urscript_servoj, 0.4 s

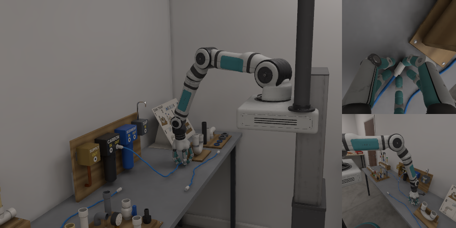R joints 24 74 79 156 -25 16, 578 -280 20, -1 -18 -98, -95 32 -5, 37, tips 0 -27 146, 25 -8 147, 16 21 147, -16 22 147, -25 -8 147. Torso joints 937. Base. Camera -102 1436 711, 39 -90 -22, -92 -39 -4
servoj([0.4249, 1.2993, 1.3727, 2.7284, -0.4308, 0.2763])
rq_move(195)
set_thumb([0.000, -0.027, 0.146])
set_index([0.025, -0.008, 0.147])
set_middle([0.016, 0.021, 0.147])
set_ring([-0.016, 0.022, 0.147])
set_little([-0.025, -0.008, 0.147])
set_torso([0.937])
set_base([0.000, 0.000, 0.0000])

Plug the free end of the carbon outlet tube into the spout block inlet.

servoj([0.4251, 1.3078, 1.3644, 2.7292, -0.4313, 0.2753])
rq_move(194)
set_thumb([0.000, -0.027, 0.147])
set_middle([0.016, 0.022, 0.147])
set_little([-0.026, -0.008, 0.147])
set_base([0.000, 0.000, -0.0001])
